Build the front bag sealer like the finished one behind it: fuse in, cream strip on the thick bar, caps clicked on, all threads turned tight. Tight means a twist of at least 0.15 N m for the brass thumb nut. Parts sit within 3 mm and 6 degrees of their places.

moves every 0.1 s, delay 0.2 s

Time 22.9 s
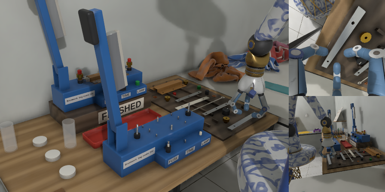C525 R591619480500600500433500574037t500471633i522513632m478513632e606489436

R499502500
R499509500
R499515500
R500516500
R500514500
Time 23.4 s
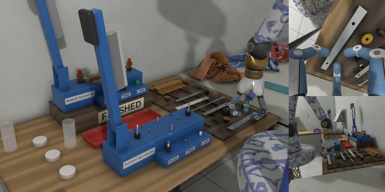C525 R591621480500600500433500574035t500474633i522513632m478513632e606490438

R500508500
hold
hold
Rt500504500i496498500m504498500
hold
Rt500504500
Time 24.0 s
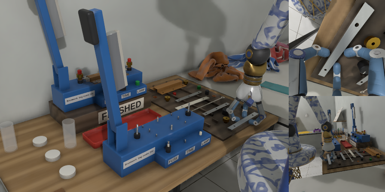C525 R591626480500600500433500574035t500474632i522513632m478513632e605493442

Rt500503501i496498501m503498501
Ri496498501m503498501
Rt500498500i496497500m504497500
Ri501500500m504497500
R500500500m504497500
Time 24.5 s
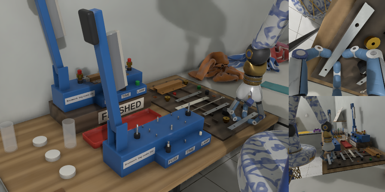C525 R591626480500600500433500574025t500479633i517510633m482511633e605493442

Rt500502499i498499499m501499499
Rt500506497i493496496m504497496
Rt500509496i489493494m507495494
R501500500t500509496i491494494m508494494
R501501500t500509496i493494496
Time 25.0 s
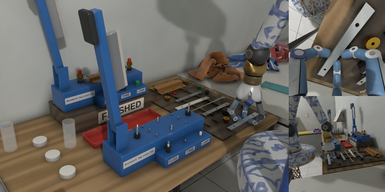C525 R591626480500600500433500574021t500478632i515509632m486509632e605493442

R500501500i497494497m504494497
Ri498493498m503493497
hold
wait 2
R500497500i499492497m502492497
R500492500
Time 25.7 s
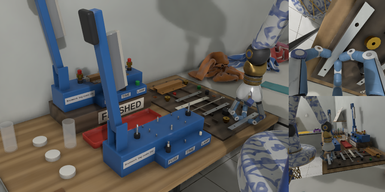C525 R591626480500600500433500574015t500479632i509508630m490508630e605493442

R499481499
R496471498
R484465493
R470464488t500510494i500492497m501491497
R458471483
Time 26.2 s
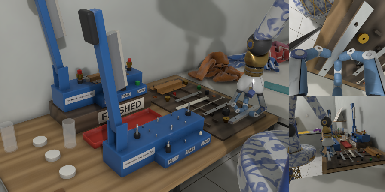C525 R589616479500600500433500574015t500479632i509508630m491508630e606489435

R451480479500501500500
R447485477t500509495i495494495m505494495
R446485477
R446485477499501501500
R447486477
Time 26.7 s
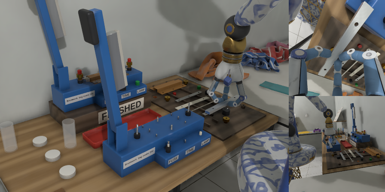C525 R564603468501600501434500575014t500479632i509508630m491508630e602485422

R447485477
R447485477
R446486477
R448490478499501500500
R457506482i498494497m502494497
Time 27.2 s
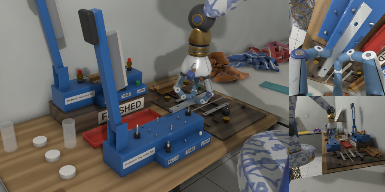C525 R535594454500600501434500575013t500478632i508508629m492508629e595486421

R467522486
R482527492
R495523498
R501513500
hold
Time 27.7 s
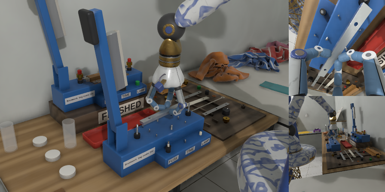C525 R517601446501600500435501576013t500478632i508508629m492508630e581492426

R501500500
hold
hold
R500502501501500502500
R501505501501500503500
R502505500501500504500
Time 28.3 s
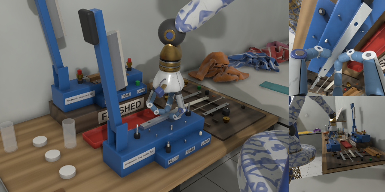C525 R517603446500600500435500576013t500478632i508508629m492508630e580493427

R501505500501500504500
R501505500501499503500
R500505501i499493497m502493497
R500505500
R500505500
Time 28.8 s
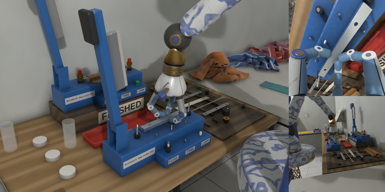C525 R517606446494600502435495576013t500478632i508508629m492508630e581492427

R501505500i497494496m503494496
R501505500
R500505500
hold
hold
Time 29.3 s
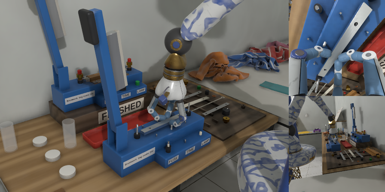C525 R518609447493600502435494575013t500478632i508508629m492508630e580493428

R500500500
hold
Rt500507496i498496497m502496497
Rt500502499i499498499m501499499
Rt500499500i501500500m499500500
Rt500498500i501501500m499500500
Rt500498500i502501500m498501500
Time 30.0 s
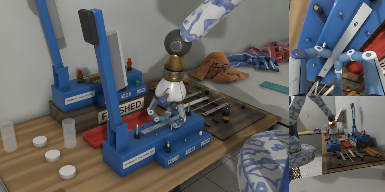C525 R517610446493600502435494575014t500478632i508509629m492509629e579493428

Rt500497500i503501500m497501500
Rt500494500i508504501m492504501
Rt500493500i512505502m489504502
Ri510503503m490503503
Rt500495501i508501503m493501503
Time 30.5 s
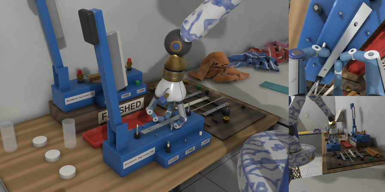C525 R517610446493600502435494575025t500473632i513511630m487511630e579493428

Rt500501501i504500502
hold
Rt500503500m499500500
hold
Rt500503500
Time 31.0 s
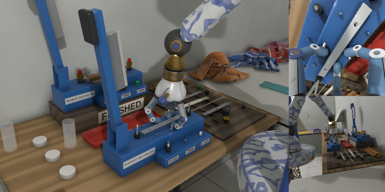C525 R518610446494600502435494575037t500471632i522513633m478513633e579493428

Rt500503500i497499499m502499499
hold
Rm502499499
R500497500t500499500i502501500m498501500
R500485501
R501472503
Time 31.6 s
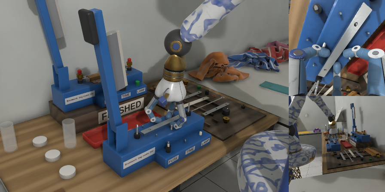C525 R518610446494600502435494575032t500475632i520512632m480512632e579493428

R506465515
R512467529499501499500
R517485543499501498500
R521505551499501498500
R522516555500502498500
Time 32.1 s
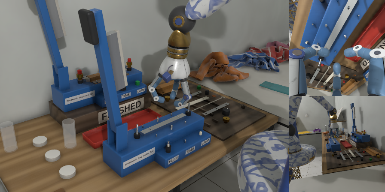C525 R521595456494600501435495576036t500474632i522513632m478513632e587489426

R522518554500502498500
R522519553500501498500
R522520553500501498500
R520522548
R517524540501500499500
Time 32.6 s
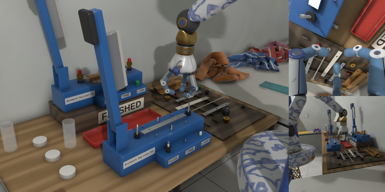C525 R533604486498600500437499578036t500474632i522513632m478513632e586496441

R510524525501500499500
R504522509
R501513501
R500504500
hold
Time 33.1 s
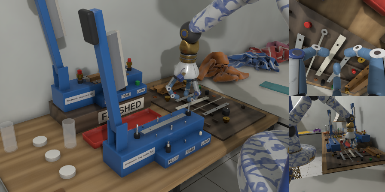C525 R539616501500600499437500578036t500474632i522513632m477513632e585506454

hold
R500507500500501500500
R500515501
R500516501
R500512500
R500506500
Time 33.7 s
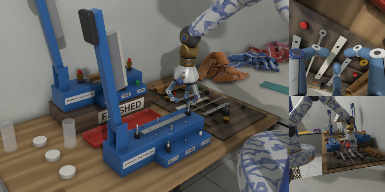C525 R539620501500600500438500578036t500474632i522513632m477513632e584508455

hold
hold
hold
Rt500506500i496497500m504497500
Rt500512500i491494500m509494500
Rt500509500i492496500m508496500
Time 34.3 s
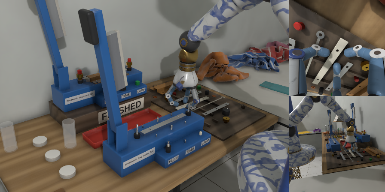C525 R539623501500600500438500578036t500474632i522513632m478513632e583509456

Rt500501499i498499498m503499498
Ri499498497m501499497
Rt500503498i498497498m503498498
R500492499i498498500m502498500
R499479499
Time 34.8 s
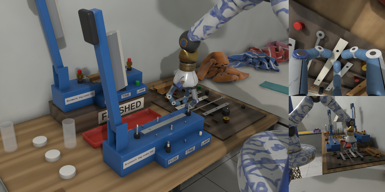C525 R539623501500600500438500578022t500480632i516510631m484510631e583509456

R495468490
R487464476m501498499
R480468463500499500500i499497499
R476478455
R473484449500499499500
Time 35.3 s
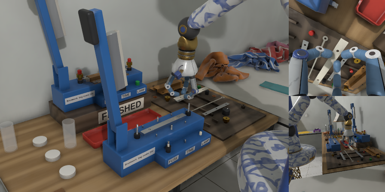C525 R535609494499600500438499578021t500481633i515510632m485509632e585503449

R472487448
R472487448499499500500
R473487448
R472486447499499500500
R472487447499498500500
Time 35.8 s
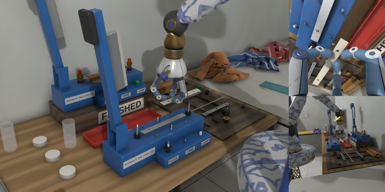C525 R520600465500600501436499577021t500481633i515510632m485509632e581495434

R475493452
R477504457
R484514470i500497500
R492520486
R499517497
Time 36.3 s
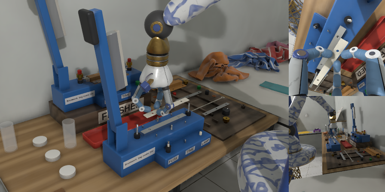C525 R507598439500600500435500576021t500481633i515510632m485509632e576494425

hold
R501501500
hold
hold
R500501500499500499500t500503497m500497499
R500503500497500499500
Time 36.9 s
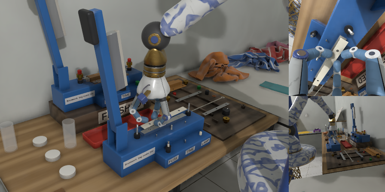C525 R506604436500600500435500576021t500481633i515510632m485509632e572496425

R500505500496500498500
R500505500495501498500
R500505500495501498500
R501505500496500498500
R500505499
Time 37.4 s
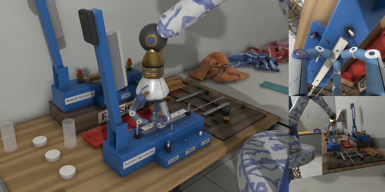C525 R506606436503600494436506576021t500480632i515510632m485509632e571498428

R500506500
hold
R500499500
R500499500t500504499i498499499m502499500
hold
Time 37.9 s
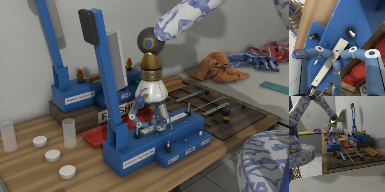C525 R506608436504599491436510576020t500480632i515509632m485508631e569500430

hold
hold
hold
hold
R500499500498499499500
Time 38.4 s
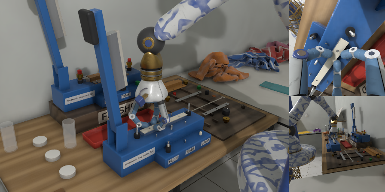C525 R506608436505599491436510576020t500481633i515509632m486509631e569500430

R500498500496498498500
R500500501496498498500
R500503501
R500503500
hold
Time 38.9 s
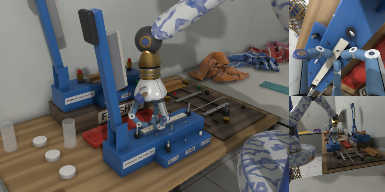C525 R506608436507599486434515574019t500481633i515509632m486509632e568501432

hold
Rt500502498m500499500
Rt500500499i501500500m498500501
Rt500497499i504502500m495502501
Rt500496500i506503501m493503502
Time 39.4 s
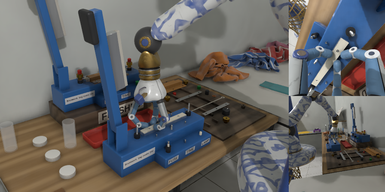C525 R506608436507599486434515574019t500481633i515509632m486509631e568501432

Rt500496500
Rm495502501
Rm495502501
Rm495502501
Rm495502502
Rm495503502
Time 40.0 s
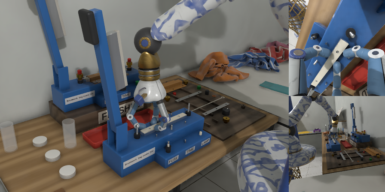C525 R506609436507599486434515574030t500476632i520512633m481511631e568501432

R501494501
R502481502m494503502
R506470508m496501502
R516467520501500501500m501499500
R527475532502500501500m503498499
R535491541502500501500
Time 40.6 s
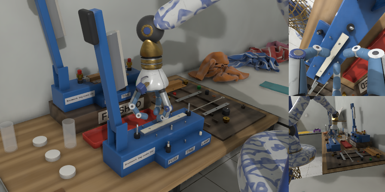C525 R508599439507599487434515574034t500476632i520512633m476514634e571498431

R537504546503500501500
R538508548503501501500
R539508547503501501500
R540509547504500501500
R539509547504500501500
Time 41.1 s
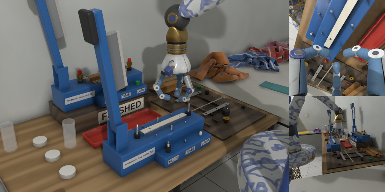C525 R527597463504600491434509575032t500476632i520512633m479512633e584493433

R539509547503500501500
R539509547503500501500
R539508548504501501500
R536512544504501501500
R530522536
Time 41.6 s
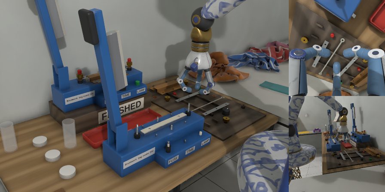C525 R549602491501600497434503575032t500476632i520512633m479512633e592494441

R522528527502500500500
R511527513
R503521503
R500510500
R500502500
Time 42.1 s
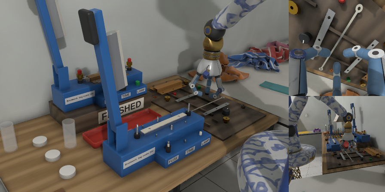C525 R560615505500600500435500576032t500476632i520512633m479512633e595501452

hold
hold
R502508498
R504516496t500502499i497498498m503498498
R503517497t500502500i498499500m502499500
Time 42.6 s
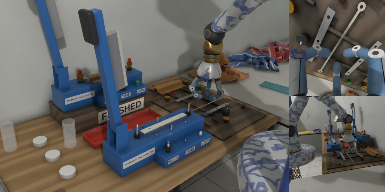C525 R560617506500600500435500576032t500476632i520512633m479512633e595502453

R501514499t500501500i499499500m502499500
R501508500t500502499i497498499m503498499
Rt500499500i500499500m501500500
Rt500502500i497498499m503499499
Rt500501501i501501501m499501501
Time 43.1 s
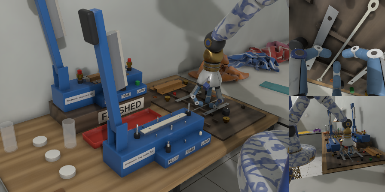C525 R562624505500600500435500576026t500478632i518510632m482510632e594505456

R500500500t500502501i499500501m501499501
Rt500504501i497498501m503498501
Rt500505500
Rt500505500i496497500m504497500
Rt500504500i496498500m504497500
Rt500504500i496498500m505498500
Rt500504500i496498500m505498500
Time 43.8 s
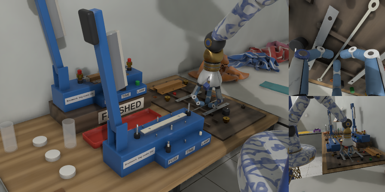C525 R562624505500600500435500576016t500484633i514508633m486508633e594505456

Rt500504500i496498500m505498500
Rt500505500i496497500m505497500
Rt500499500i496497500m505497500
Ri495497500
Rt500502498i498499498m501498498
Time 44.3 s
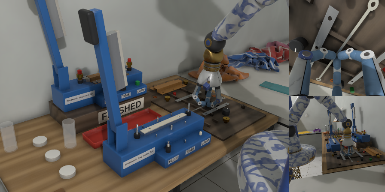C525 R562624505500600500435500576004t500489633i509505633m493505633e594505456

Rt500505498i496498496m504497496
Rt500506497m505497495
R500499500t500504498i496498497
R499486499
R497471496
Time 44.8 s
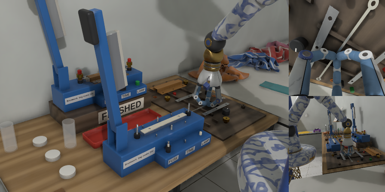C525 R562624505500600500435500576001t500490632i507504632m494504633e594505456

R488464484
R477464472
R469470462
R465479455
R463483453
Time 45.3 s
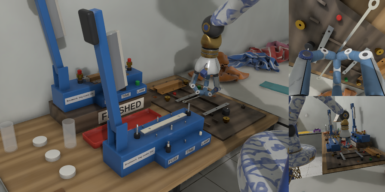C525 R555607495500600501435500576001t500490632i507504632m494504633e595497446

R463484453
R463484453
R463484453
R463484453
R463484454
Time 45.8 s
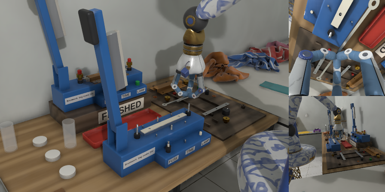C525 R535598469500600501435500576001t500490632i507504632m494504633e590490431

R465487456
R469493461
R481506476
R492516490
R499512498
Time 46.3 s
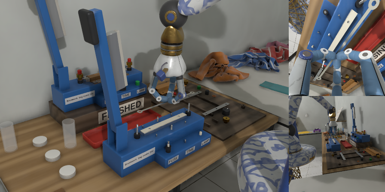C525 R516592445500600501435499576001t500490632i507504632m494504633e585489423

R500504500
hold
hold
hold
R500502500
R501504501500500499500
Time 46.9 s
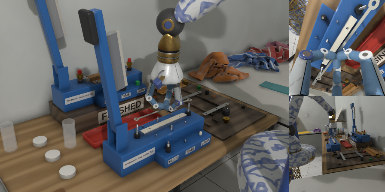C525 R516596443500600500435500576001t500490632i507504632m494504633e582491424

R501505501501500499500
R500505501501499499500
R500506501
R500506501500500499500
R501505500
